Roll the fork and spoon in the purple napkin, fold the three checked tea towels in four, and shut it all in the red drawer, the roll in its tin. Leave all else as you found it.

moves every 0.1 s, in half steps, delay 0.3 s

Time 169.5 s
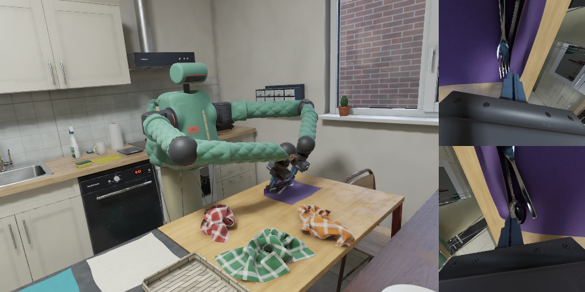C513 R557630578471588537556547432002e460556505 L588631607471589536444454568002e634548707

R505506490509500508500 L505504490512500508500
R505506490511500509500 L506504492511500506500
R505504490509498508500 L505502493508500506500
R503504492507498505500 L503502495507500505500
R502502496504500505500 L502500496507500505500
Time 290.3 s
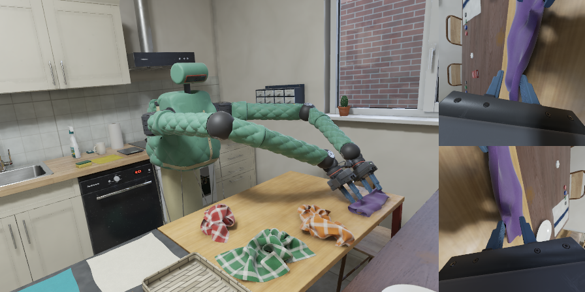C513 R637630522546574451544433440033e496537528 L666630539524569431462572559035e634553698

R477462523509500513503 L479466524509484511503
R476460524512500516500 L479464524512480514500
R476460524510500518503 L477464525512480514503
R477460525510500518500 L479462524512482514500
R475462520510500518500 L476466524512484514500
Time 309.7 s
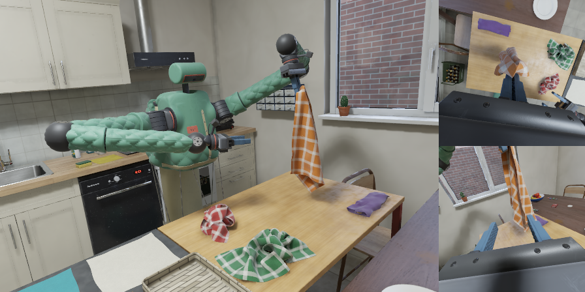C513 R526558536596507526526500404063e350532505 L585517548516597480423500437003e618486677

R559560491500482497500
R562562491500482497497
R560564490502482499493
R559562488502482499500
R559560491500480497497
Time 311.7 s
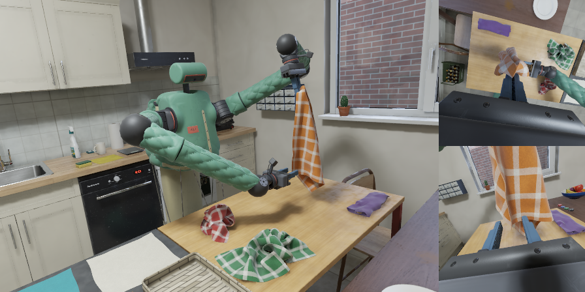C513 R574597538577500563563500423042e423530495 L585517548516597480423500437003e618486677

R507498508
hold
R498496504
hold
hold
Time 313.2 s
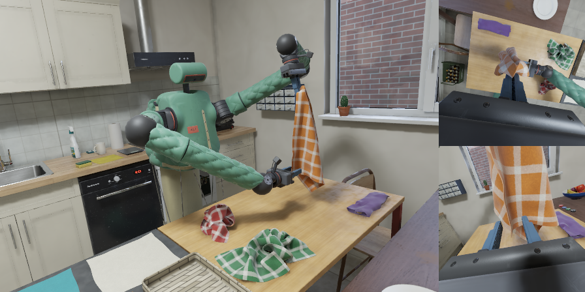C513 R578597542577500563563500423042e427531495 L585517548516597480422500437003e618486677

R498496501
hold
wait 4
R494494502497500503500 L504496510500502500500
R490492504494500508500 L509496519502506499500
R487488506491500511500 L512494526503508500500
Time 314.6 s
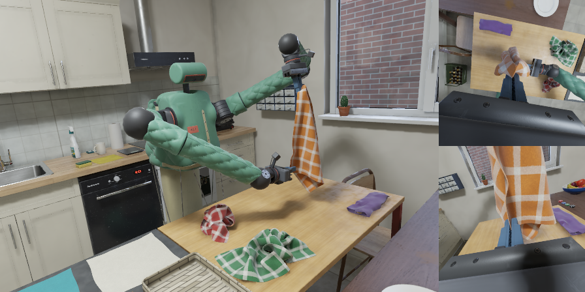C513 R576596542577507563563500423002e426523496 L587516552515597481420501440003e620487681

R477478507480500523500 L527498549506516500500
R478476506482500521500 L525504547506516500500
R478478508483500523500 L527510546507518499500
R480478507483500523500 L525510544507518499500
R478476506482498521500e545404564 L525510544506516500500
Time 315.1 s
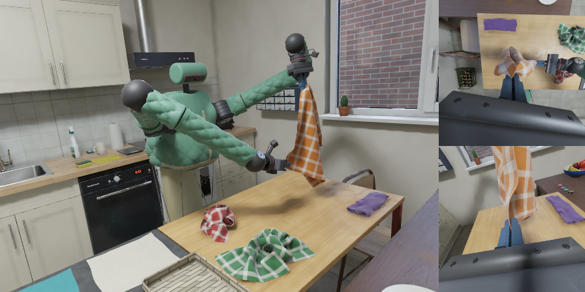C513 R571592544574531560563500422002e427498503 L595516564513598484412504453003e623491693

R478476506482500521500e532426552 L524512545506516500500
R480478507482500521500e522446540 L521518545506518500500
R478480509482500521500e520458535 L517522541506518500500
R481482509483500520500e522462534 L517526538506516500500
R487484506488500516500e524474527 L519524537504514502500
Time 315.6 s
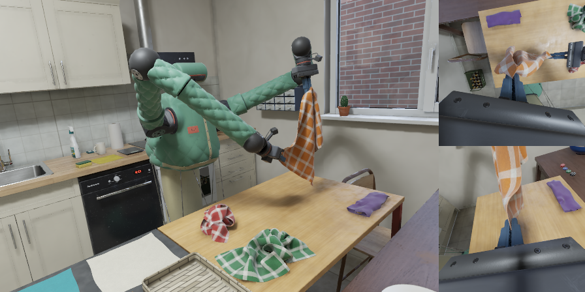C513 R565585546564557552563500422002e432471517 L604520577510599488405506469003e626497703

R494490505494500508500 L511516525503510500500
hold
hold
hold
L494494500500500500500
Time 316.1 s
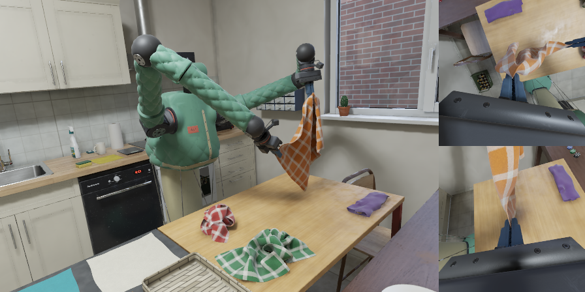C513 R562582548554572544563500422002e434461526 L610526587508599490402506482003e628503713

hold
hold
R495496504
hold
hold
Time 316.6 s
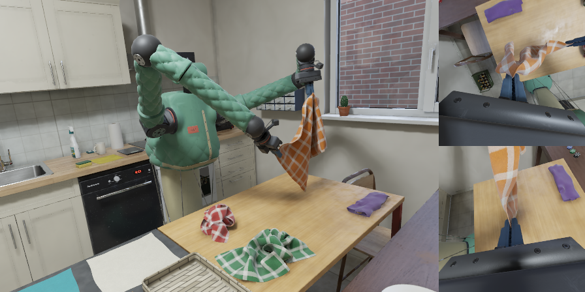C513 R562582548554572544563500422002e434461526 L609526587508599491402506483003e628503712

hold
R497496500
hold
hold
hold
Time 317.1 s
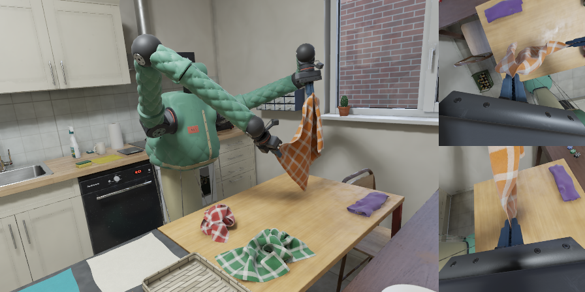C513 R562582548554572544563500422002e434460526 L609526587508599491402506483003e628503712

hold
hold
hold
hold
hold
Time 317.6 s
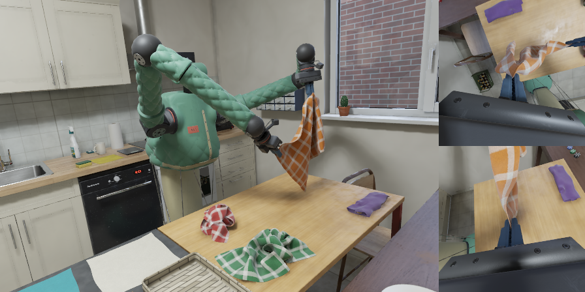C513 R562582548554572544563500422002e434460526 L610526587508599490402506483003e628503712

hold
hold
hold
hold
hold
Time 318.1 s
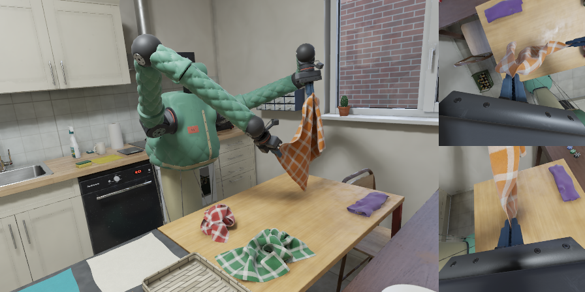C513 R562582548554572544563500422002e434460526 L610526587508599491402506483003e628503712

hold
hold
hold
hold
hold
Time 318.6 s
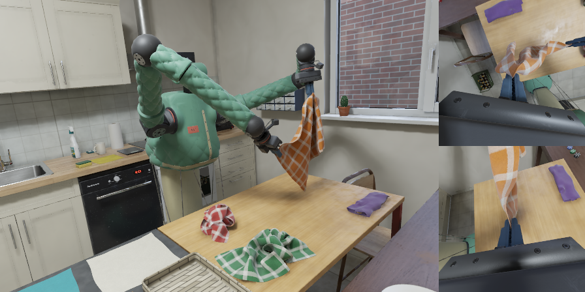C513 R562582548554572544563500422002e434460526 L610526587508599491402506483003e628503712

hold
hold
hold
hold
hold
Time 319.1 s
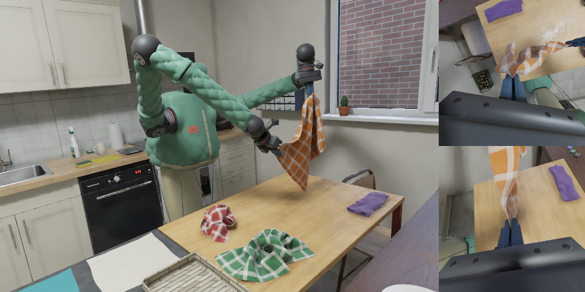C513 R562582548554572544563500422002e434460526 L610526587508599491402506483003e628503712

hold
hold
hold
hold
hold
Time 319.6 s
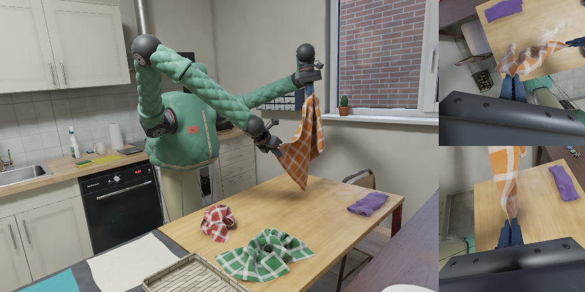C513 R562582548554572544563500422002e434460526 L610526587508599491402506483003e628503712

hold
hold
hold
hold
hold
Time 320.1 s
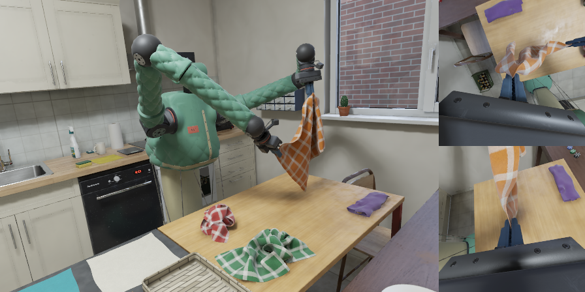C513 R562582548554572544563500422002e434460526 L610526587508599491402506483003e628503712

hold
hold
hold
hold
hold
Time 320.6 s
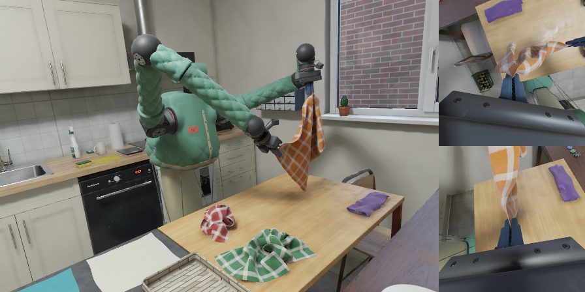C513 R562582548554572544563500422002e434460526 L610526587508599490402506483003e628503712

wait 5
R497496500496512495500 L497504505501504502500
R499494498495522491500 L498510510501508502500
R499492498494526490500e495504497 L496512511503510500500
R500492497492528488500e496506495 L496510511503510500500
R500494497491528489500e494516484 L496510511503510500500
R499496496492528488500 L498512510503510500500
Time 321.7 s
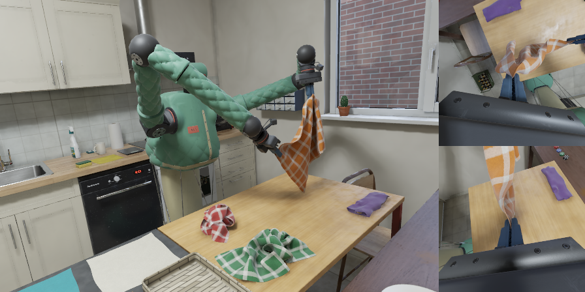C513 R562581548561570536554496416002e431460525 L610528588507599491401505486003e628504713

R499494496492528488500e481544461 L497514508503510500500
R498494494494528490500 L497514508504510502500
R497494497494528490500e477574446 L498512510504510502500
R496492498492526491500e481578448 L498512513503510500500
R493490504492514507500e520498504 L502518517503512500500e502512506
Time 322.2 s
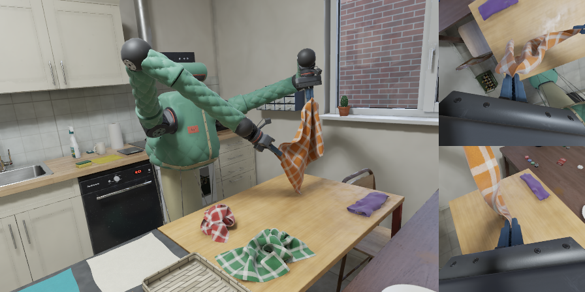C513 R563580547574566513531485406002e425464521 L610532591505600493400505496003e629506715

R492488512496504522500e563406575 L508526525503512503500e503516513
R493486519497500527500e585370615 L512526529503510503500
R492488515494498524500e582386617 L510520526501508502500
R491490508496498522500e579406614 L506516519501506502500
R490492501497500518500e566436591 L501514510503506500500
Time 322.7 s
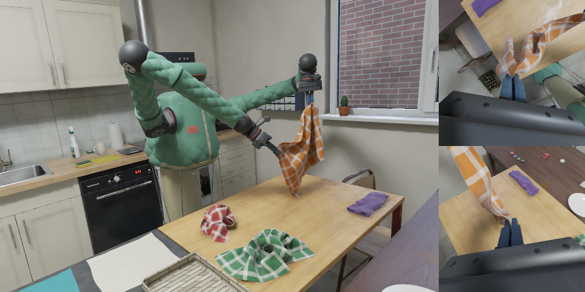C513 R562579547573569500518481404002e424465520 L611537594504600496400504505003e629509719

R492494499499500514500e547466557 L500512506503506500500
R491494502498500513500e532488528 L500512506503506500500
R492494509498500513500e508520479 L502512511501506502500
R492492512499500514500 L506512516501506502500
R489492509499498520500 L507516520503506503500
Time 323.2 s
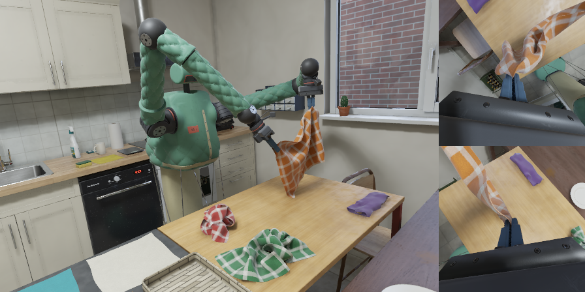C513 R561577549558582499523482404002e437443544 L614543599502600498401502512003e629512723

R488488511497496527500e496562432 L508526522504510502500
R489488515497490530500e502568432 L508528522503510500500
R488490516498484525500e511562445 L506524519500510500500
R489490515499482523500e518548463 L505522517500510500500
R489488515497482521500 L505520517500510500500
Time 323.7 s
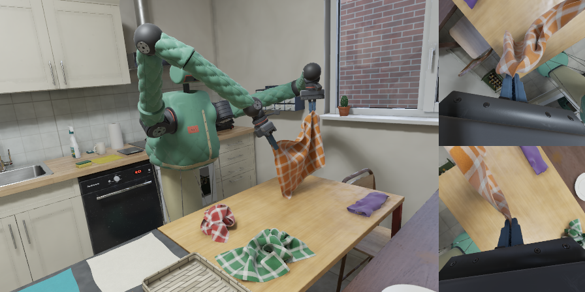C513 R559575552541591497529484406002e434449536 L616549604500600500402500519003e629516727

R489490515496480522500 L505520517500508500500
R491490514496480522500 L505520517500508500500
R491490511497482521500 L503522516500510500500
R489490512499482523500 L505522514500510500500
R488490511499480523500 L505522514500510500500
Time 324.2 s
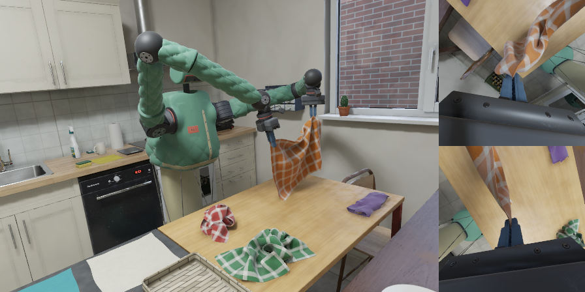C513 R557573556521598500548490413002e436458529 L619556608500600500404500527003e629520732

R489490512497480521500 L503520516500510500500
R492492507498488513500 L501512510
hold
hold
R494496500500500500500
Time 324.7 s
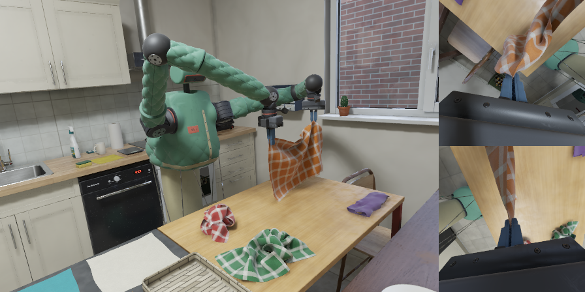C513 R555571558502600500562499421002e443460529 L621563612499600500406499535003e629524737

hold
hold
R498498501
R499500498 L496496501
L494496500
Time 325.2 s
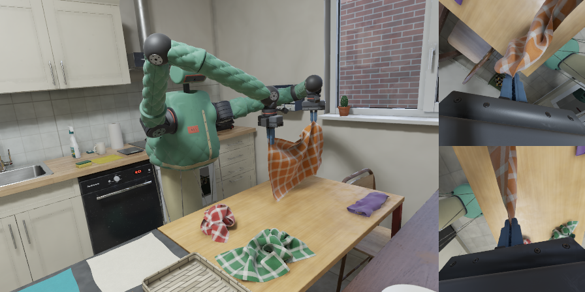C513 R555570559500600500563500422002e444460530 L621563612500600500407500536003e629525737

L495496497
hold
hold
hold
hold
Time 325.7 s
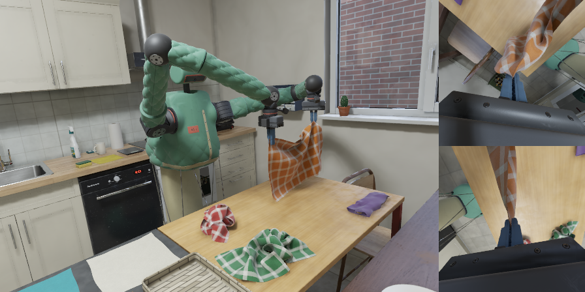C513 R555571558500600500563500422002e444460529 L621563612500600500407499535003e629524737

hold
hold
R497498500
hold
hold
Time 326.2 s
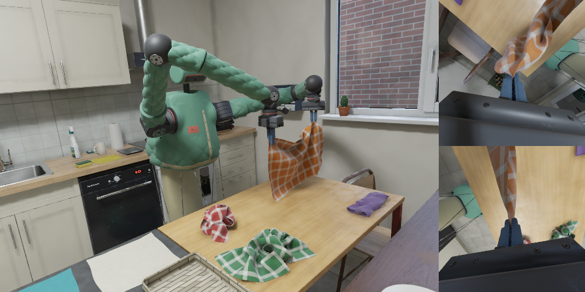C513 R555571559500600500563500422002e444460529 L621563612500600500407499535003e629524737

hold
hold
hold
hold
hold
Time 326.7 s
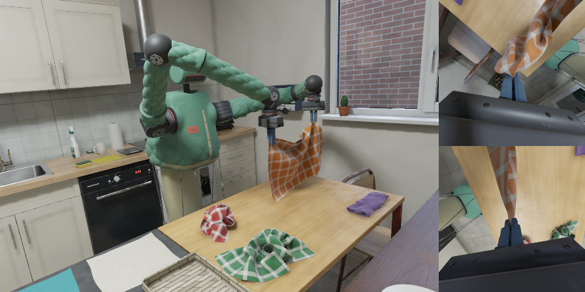C513 R555571558500600500563500422002e444460529 L621563612500600500407499535003e629524737

hold
hold
hold
hold
hold
hold
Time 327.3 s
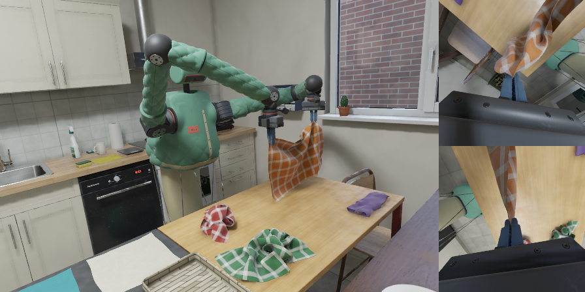C513 R555571558500600500563500422002e444460529 L621563612500600500407499535003e629524737

hold
hold
hold
hold
hold
hold
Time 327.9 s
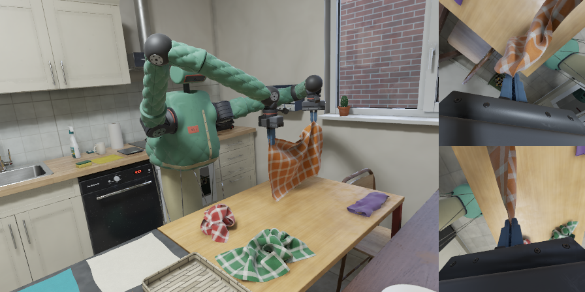C513 R555571558500600500563500422002e444460529 L621563612500600500407499535003e629524737

hold
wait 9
R493492498 L496492501503502497500
R489486494 L494488500506502495500
R485482492 L492484499509502495500
R482480489 L492482499512502492500e505484466
